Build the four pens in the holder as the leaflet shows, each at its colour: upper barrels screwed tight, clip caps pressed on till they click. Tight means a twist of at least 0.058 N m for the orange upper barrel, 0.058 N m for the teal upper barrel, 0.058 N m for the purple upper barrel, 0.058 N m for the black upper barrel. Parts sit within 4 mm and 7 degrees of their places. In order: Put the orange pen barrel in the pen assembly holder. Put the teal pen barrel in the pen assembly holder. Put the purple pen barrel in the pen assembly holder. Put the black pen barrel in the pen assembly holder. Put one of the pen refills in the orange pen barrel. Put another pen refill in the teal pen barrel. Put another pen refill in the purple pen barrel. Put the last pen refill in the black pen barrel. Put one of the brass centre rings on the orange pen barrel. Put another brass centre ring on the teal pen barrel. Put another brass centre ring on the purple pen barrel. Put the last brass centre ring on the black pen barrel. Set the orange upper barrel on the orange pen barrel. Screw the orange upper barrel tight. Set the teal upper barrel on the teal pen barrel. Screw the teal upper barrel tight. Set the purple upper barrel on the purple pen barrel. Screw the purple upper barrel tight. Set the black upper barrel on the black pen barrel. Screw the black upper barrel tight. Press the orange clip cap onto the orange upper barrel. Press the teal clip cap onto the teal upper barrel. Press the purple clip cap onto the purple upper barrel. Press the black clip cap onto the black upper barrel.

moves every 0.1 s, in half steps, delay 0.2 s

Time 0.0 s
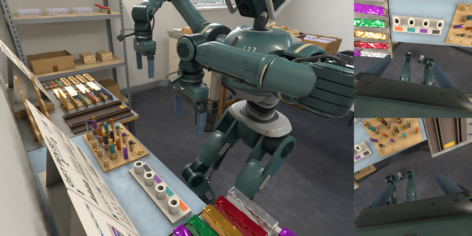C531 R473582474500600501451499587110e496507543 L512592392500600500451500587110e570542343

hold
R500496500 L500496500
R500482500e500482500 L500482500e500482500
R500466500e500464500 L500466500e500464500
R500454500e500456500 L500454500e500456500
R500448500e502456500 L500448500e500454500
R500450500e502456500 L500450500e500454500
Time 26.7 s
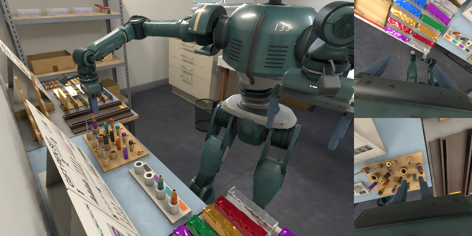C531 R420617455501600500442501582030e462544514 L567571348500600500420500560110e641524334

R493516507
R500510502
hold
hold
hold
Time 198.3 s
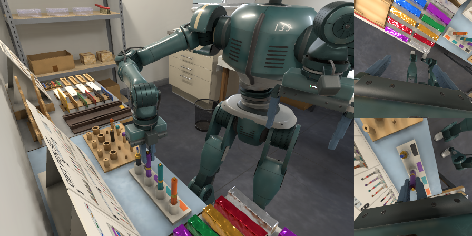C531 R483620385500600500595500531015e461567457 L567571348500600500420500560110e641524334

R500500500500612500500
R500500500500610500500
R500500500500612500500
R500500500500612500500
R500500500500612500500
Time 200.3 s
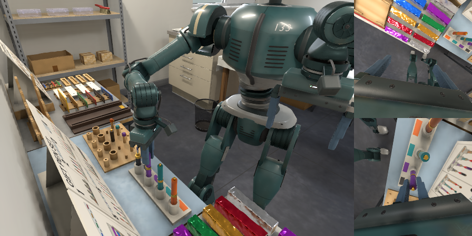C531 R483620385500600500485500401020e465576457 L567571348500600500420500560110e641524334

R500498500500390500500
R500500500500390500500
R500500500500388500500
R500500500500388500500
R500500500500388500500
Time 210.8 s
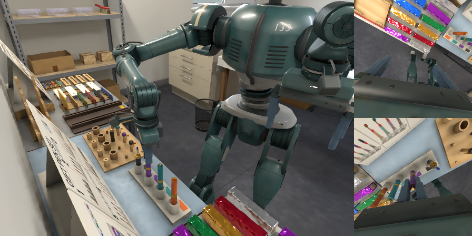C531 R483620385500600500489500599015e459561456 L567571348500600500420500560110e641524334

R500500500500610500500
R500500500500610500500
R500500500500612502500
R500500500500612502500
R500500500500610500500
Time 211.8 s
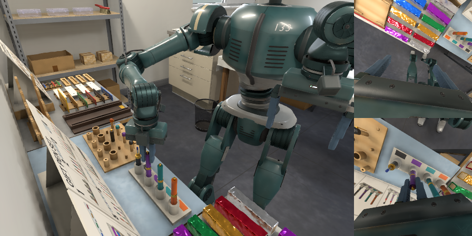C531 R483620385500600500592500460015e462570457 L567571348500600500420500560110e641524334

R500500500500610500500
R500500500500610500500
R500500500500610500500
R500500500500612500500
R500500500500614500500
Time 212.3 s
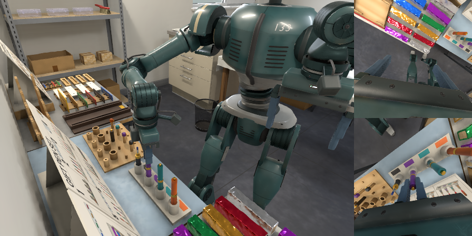C531 R483620385500600500512500401015e464575457 L567571348500600500420500560110e641524334

R500500500500614500500
R500500500500604500500
R502500500500566500500
hold
hold
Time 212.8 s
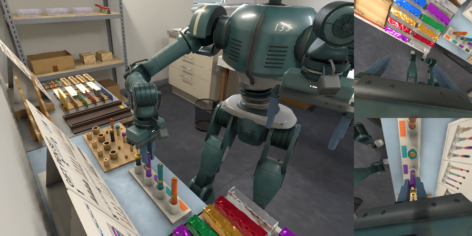C531 R483620385500600500429500429015e467580457 L567571348500600500420500560110e641524334

hold
R500500500500486500500
R500498500500474500500
R500490500500482500500
R500482500500494500500
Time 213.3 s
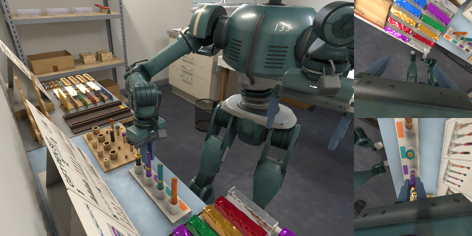C531 R483620385500600500435500424015e467579457 L567571348500600500420500560110e641524334

R500486500
hold
hold
hold
hold
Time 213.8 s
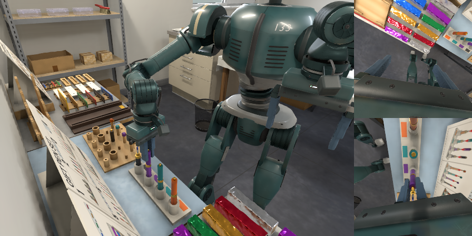C531 R483618385500600500437500422015e466578457 L567571348500600500420500560110e641524334

R500510500
R500518500
R500514500
hold
hold
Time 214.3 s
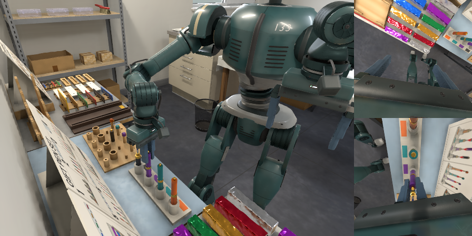C531 R483620385500600500437500422015e467579457 L567571348500600500420500560110e641524334

hold
R500500500500500500515
R500500500500500500513
hold
hold
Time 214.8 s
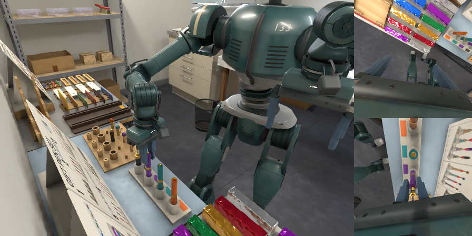C531 R483620385500600500437500422028e467579457 L567571348500600500420500560110e641524334

hold
hold
R500478500
R500454502500498500500
R490438512500484500500e477460504
R479436527500466500500e462436522
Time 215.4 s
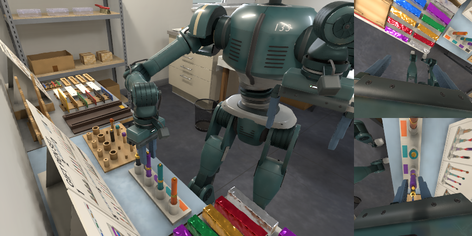C531 R483617385500600500437500422028e466578456 L567571348500600500420500560110e641524334

R471456540500434500500e461436540
R468484545500406500500e471456552
R468502547502394500500
R465508549502390500500
R466510547500390500500
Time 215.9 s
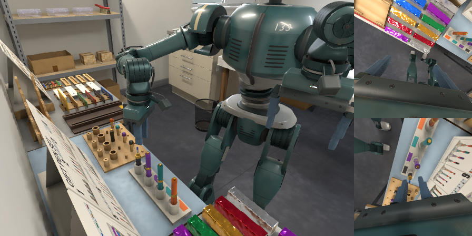C531 R476606394499600500490500401028e457565467 L567571348500600500420500560110e641524334

R466512547500390500500
R465514549500390500500
R466516547500390500500
R466516547502388500500
R466516547502388500500
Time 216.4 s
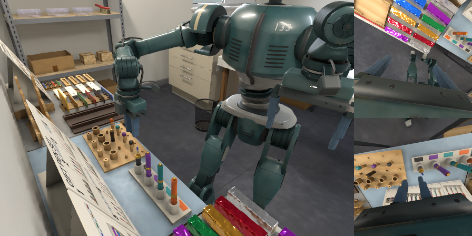C531 R467610408500600500580500440028e455560483 L567571348500600500420500560110e641524334

R466518545500390500500
R466518545500390500500
R466516545500392500500
R466516545500392500500
R466518547500390500500
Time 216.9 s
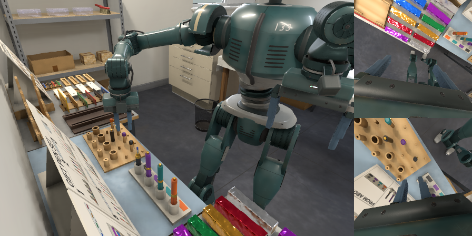C531 R457614420500600500592500540028e456555496 L567571348500600500420500560110e641524334

R466518545500390500500
R466518543500390500500
R468520545500390500500
R468522543500392500500
R469522541500398502500
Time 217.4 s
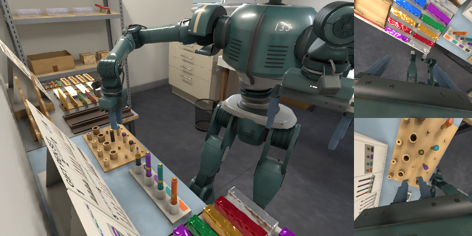C531 R448619432500600500513500599028e459551506 L567571348500600500420500560110e641524334

R471524540502420502500
R474526536502446500500
R482528525500474500500
R487524516500492500500
R495516507
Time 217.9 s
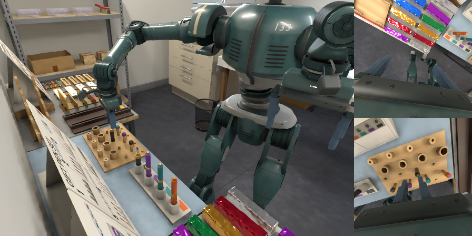C531 R440626443500600500443500582028e461549511 L567571348500600500420500560110e641524334

R500510500
hold
hold
R500500500
hold
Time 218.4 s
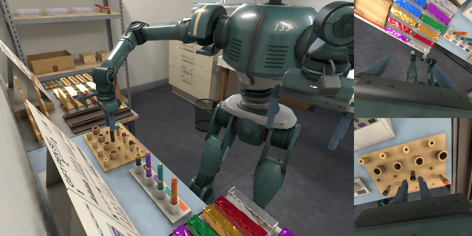C531 R439629444500600500442500582028e461549511 L567571348500600500420500560110e641524334

R500502500
R500514500
R500530500
R500540500
R500542500
R500534500
R500518502
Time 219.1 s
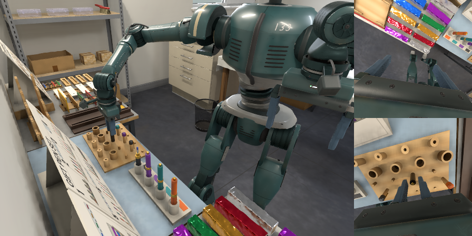C531 R439637444500600500443500582028e460552509 L567571348500600500420500560110e641524334

R500506500
R500502500
R500500500500500500472
R500500500
hold
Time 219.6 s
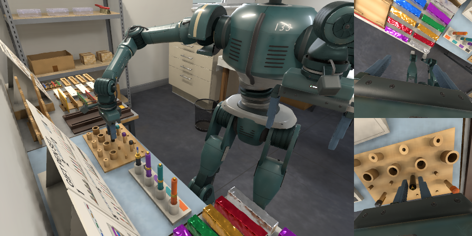C531 R439640444500600500442500582025e460553508 L567571348500600500420500560110e641524334

hold
hold
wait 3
R500478500
R503456496
R515436480
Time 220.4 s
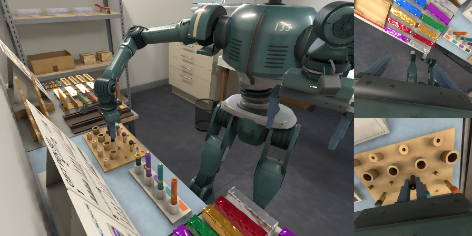C531 R439639444500600501442500582015e460553509 L567571348500600500420500560110e641524334

R529428462500498500500
R540432444
R550444431500498500500
R553452424500498500500
R554458422500498498500e482518440
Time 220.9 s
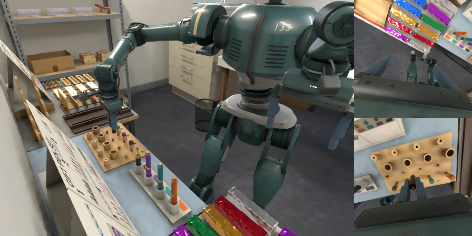C531 R446622435500600500442500581015e459552505 L567571348500600500420500560110e641524334

R556462422500498498500e482514428
R558464422500496500500
R558468422
R553474426500498500500
R547482435
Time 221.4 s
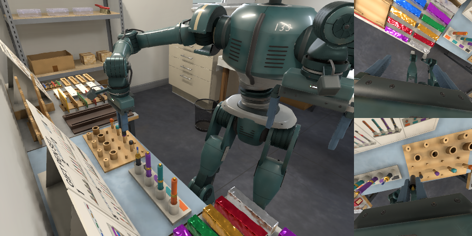C531 R462611414500600500440500580015e455557486 L567571348500600500420500560110e641524334

R539490446
R527502462
R516512478
R508512491
R500508498
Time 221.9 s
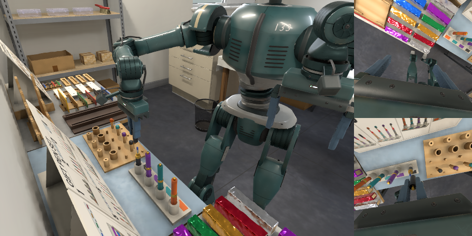C531 R472608399500600501439499579015e455560471 L567571348500600500420500560110e641524334

R500506500
R500502500
R500500500
hold
hold
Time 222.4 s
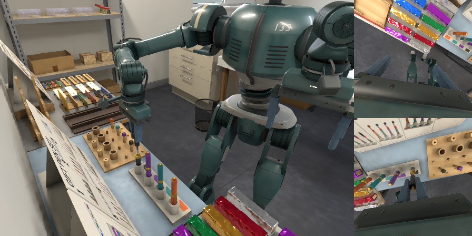C531 R473610398500600500439500579015e456560471 L567571348500600500420500560110e641524334

R500514500
R500528500
R500534500
R500532500
R500520500
hold
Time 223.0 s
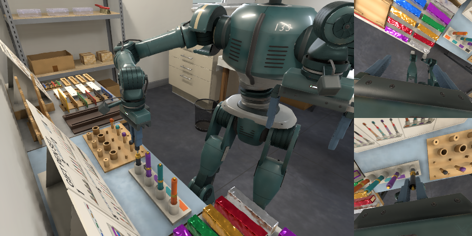C531 R473616398500600500439500579015e456563471 L567571348500600500420500560110e641524334

R500500500
hold
R500502500
R502510500
R502518500
R502514498
R500506498
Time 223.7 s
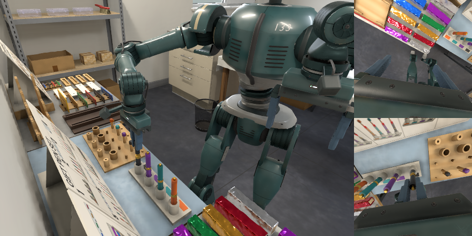C531 R473619398500600500439500579015e457564471 L567571348500600500420500560110e641524334

hold
hold
hold
R500504500
R500504502500506498500
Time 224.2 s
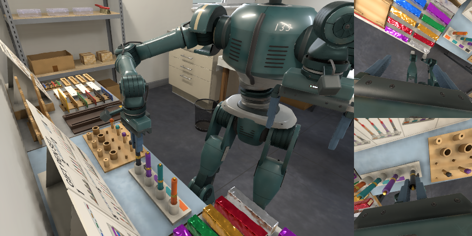C531 R473620398500600501439499579015e457564471 L567571348500600500420500560110e641524334

R500504502500546500500
R500504500500588500500
R500504500500606500500
R500504500500612500500
R500504502500614500500
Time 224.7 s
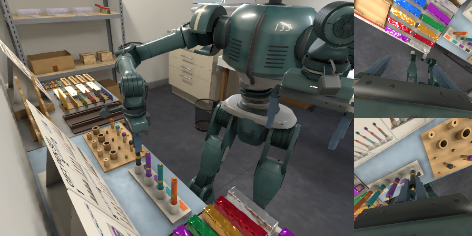C531 R473620398500600500478500598015e457566471 L567571348500600500420500560110e641524334

R500504502500612500500
R500504500500612500500
R500504500500614500500
R500504502500612500500
R500504502500612500500
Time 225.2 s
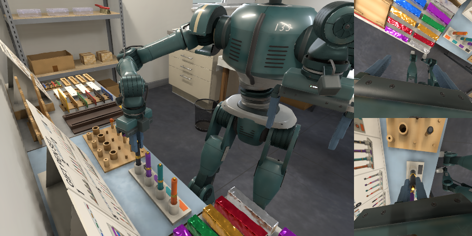C531 R473620398500600500573500568015e459569472 L567571348500600500420500560110e641524334

R500504500502612500500
R500504500502614500500
R500504502500612500500
R500504502500612500500
R502504500502612498500
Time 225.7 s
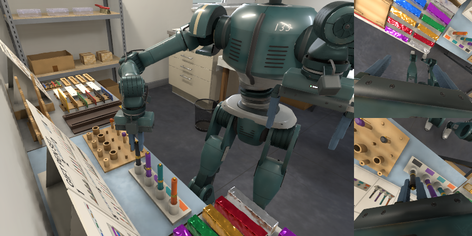C531 R473620398500600500595500470015e461574472 L567571348500600500420500560110e641524334

R502504500502612498500
R502504500500612500500
R502504502500612500500
R500504500500612498500e504508499
R500504500502612498500
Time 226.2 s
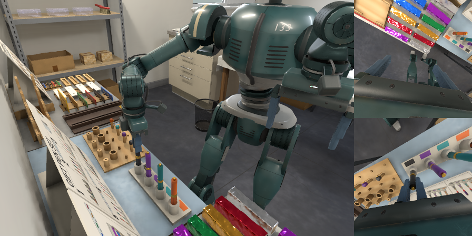C531 R473620398500600500522500402015e463579471 L567570348500600500420500560110e641524334

R502504500502610500500e500500500
R502504500500604500515
R500504502500566498505
R500504500500524498500
hold
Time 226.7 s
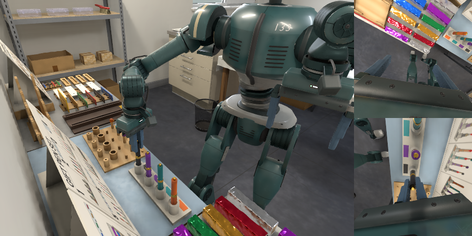C531 R473620398500600500431500427020e464580471 L567570348500600500420500560110e641524334

R500498500500494500500
R500498500500454500500
R500500500500412500500
R500500500500392500500
R500500500498390500500
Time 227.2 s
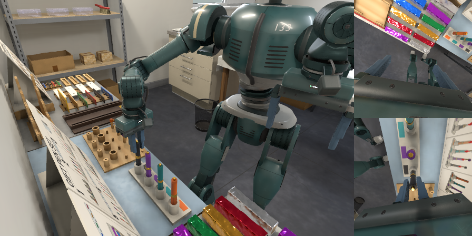C531 R473620398500600500446501416020e463578471 L567570348500600500420500560110e641524334

R500500500498388500500
R500500502500388500500
R500500500500390500500
R500500500498390500500
R500500500498390500500
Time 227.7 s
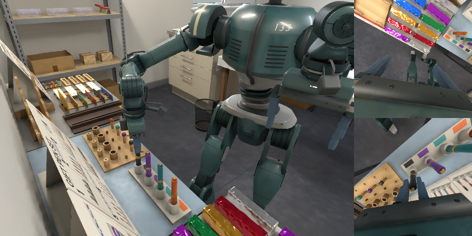C531 R473620398500600501546500411020e460573471 L567571348500600500420500560110e641524334

R500500500500388500500
R500500498500390500500
R500500500500388500500
R500498500500390500500
R500500500500390500500
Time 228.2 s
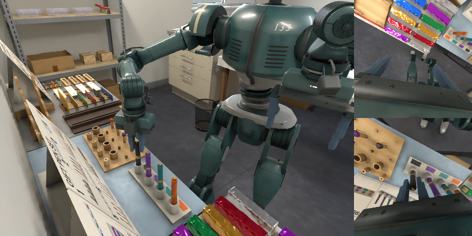C531 R473620398500600500600500495020e458568471 L567571348500600500420500560110e641524334

R498500500498390500500
R500500500500388500500
R500500500500388500500
R500500500500390500500
R500500500500392500500
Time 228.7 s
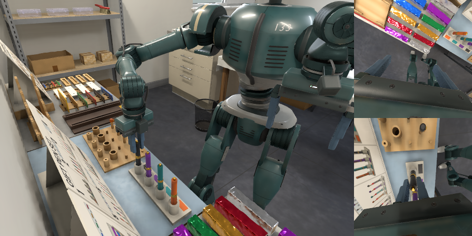C531 R473620398500600500554500584020e457565471 L567570348500600500420500560110e641524334

R500500500500388500500
R500500500500388500500
R500498500500390500500
R500500500500388500500
R500500500500390500500
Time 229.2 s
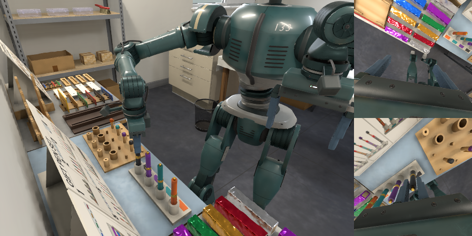C531 R473620398500600500454500589020e456562471 L567571348500600500420500560110e641524334

R500500500500392500500
R500500500500398500500
R500500500500434500500
hold
hold
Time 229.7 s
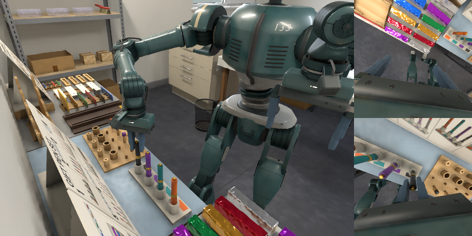C531 R473620398500600500401500512020e455559471 L567571348500600500420500560110e641524334

R500500500500500500488
hold
hold
hold
hold
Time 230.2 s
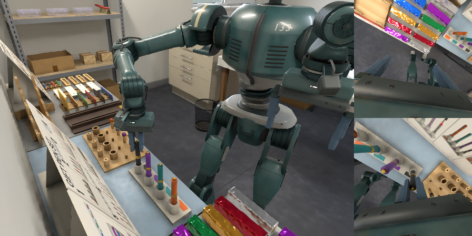C531 R473620398500600500400500507015e455559471 L567571348500600500420500560110e641524334

hold
R500500500500546500500
R500500500500592500500
R500500500500610500500
R500500500500610498500
R500500500500612498500
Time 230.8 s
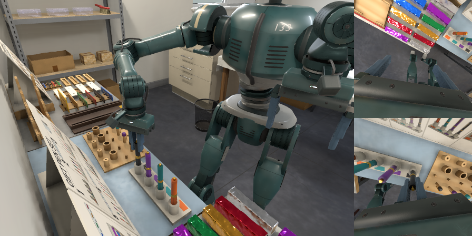C531 R473620398500600500418500558015e456561471 L567571348500600500420500560110e641524334

R500500500500610500500
R500500500500612500500
R500500500500610500500
R500500500500612500500
R500500500500610500500
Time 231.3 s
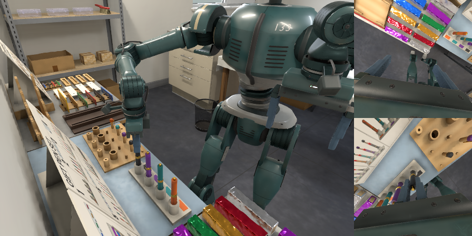C531 R473620398500600500510500599015e457564471 L567571348500600500420500560110e641524334

R500500500500610500500e502506500
R500500500500610500500
R500500500500610500500
R500500500500612500500
R500500500500610500500
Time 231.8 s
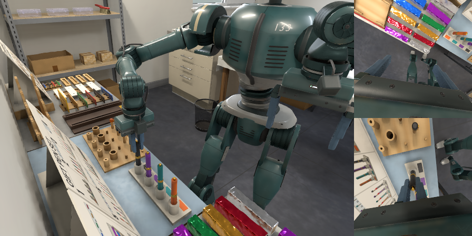C531 R473620398500600500591500541015e458567471 L567571348500600500420500560110e641524334

R500500500500612500500
R500500500500612500500
R500500500500610500500
R500500500500610500500
R500500500500610500500
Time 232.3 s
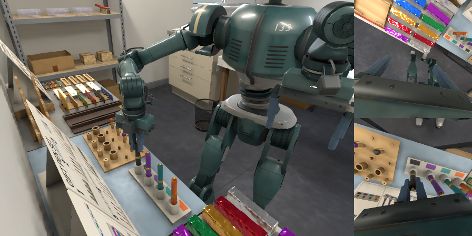C531 R473620398500600500581500441015e459571472 L567571348500600500420500560110e641524334

R500500500500610500500
R500500500500612500500
R500500500502612500500
R500500500502610500500
R500500500500610500500
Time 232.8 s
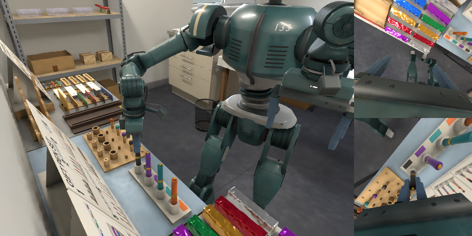C531 R473620398500600500490500401015e462576471 L567571348500600500420500560110e641524334

R500500500500602500515
R500500500500564500505
R502500500500516500500
R500500500500456500500
R500500500500410500500
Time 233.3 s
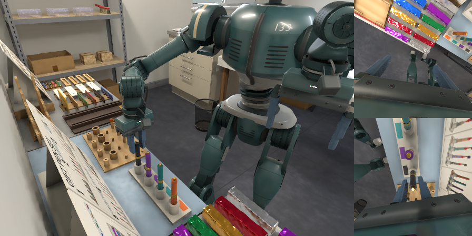C531 R473620398500600500429500430020e464579471 L567571348500600500420500560110e641524334

R500500502500394500500
R500500500500390500500
R500500500500390500500
R500500500500390500500
R500500500500388500500
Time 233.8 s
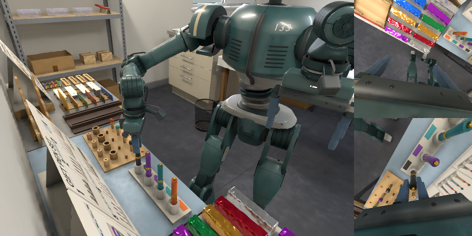C531 R473620398500600500516500401020e461574471 L567571348500600500420500560110e641524334

R500500500500390500500
R498498500498390500500
R500500500498388500500
R500500500500388500500
R500500500500388500500
